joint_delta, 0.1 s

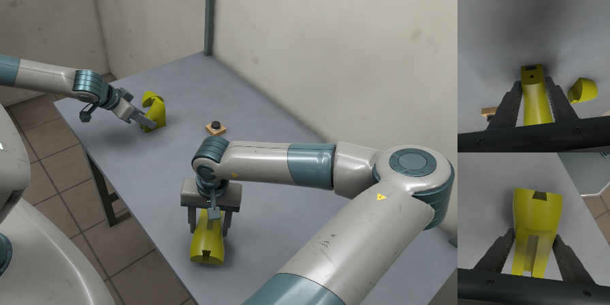R joints 101 17 -111 124 -92 70 -106, 432 -19 48, 0 0 -100, -53 85 0, 68. L joints 79 74 -97 119 -130 47 49, 624 395 33, 60 -13 -79, 21 98 0, 43. Torso joints 644. Base. Camera 66 -277 803, 58 36 -73, 60 -80 8

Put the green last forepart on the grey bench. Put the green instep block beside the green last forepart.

R497473507429526502712490 L501500500499502500499494 T499 B500500500
